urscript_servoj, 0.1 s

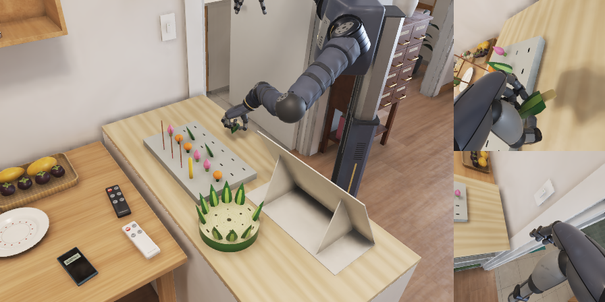R joints 145 56 -112 136 92 -78 78, 402 -180 455, 0 0 -100, 100 0 0, 96, tips 15 -12 123, 21 106 124, 4 106 125, -13 107 122, -28 104 102. L joints 57 47 -98 119 14 -69 80, 446 155 68, 2 10 -100, -99 17 0, 17, tips 17 -24 106, 17 -69 107, 6 -44 68, -10 -41 60, -22 -40 54. Torso joints 822. Base. Camera 411 1485 959, 4 -80 -60, -100 -6 2
servoj([2.5250, 0.9760, -1.9562, 2.3697, 1.6003, -1.3601, 1.3577]) # right
rq_move(0) # right
set_thumb([0.015, -0.012, 0.123]) # right
set_index([0.021, 0.106, 0.124]) # right
set_middle([0.004, 0.106, 0.125]) # right
set_ring([-0.013, 0.107, 0.122]) # right
set_little([-0.028, 0.104, 0.102]) # right
servoj([0.9971, 0.8228, -1.7189, 2.0731, 0.2494, -1.2072, 1.3946]) # left
rq_move(210) # left
set_thumb([0.017, -0.024, 0.106]) # left
set_index([0.017, -0.069, 0.107]) # left
set_middle([0.006, -0.044, 0.068]) # left
set_ring([-0.010, -0.041, 0.060]) # left
set_little([-0.022, -0.040, 0.054]) # left
set_torso([0.822])
set_base([0.000, 0.000, 0.0000])

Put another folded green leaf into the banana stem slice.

servoj([2.5265, 0.9751, -1.9549, 2.3683, 1.6031, -1.3612, 1.3567]) # right
servoj([1.0595, 0.7862, -1.7557, 2.0814, 0.2552, -1.2934, 1.2843]) # left
rq_move(217) # left
set_thumb([0.016, -0.026, 0.105]) # left
set_index([0.018, -0.065, 0.106]) # left
set_torso([0.821])
set_base([0.000, 0.000, -0.0003])
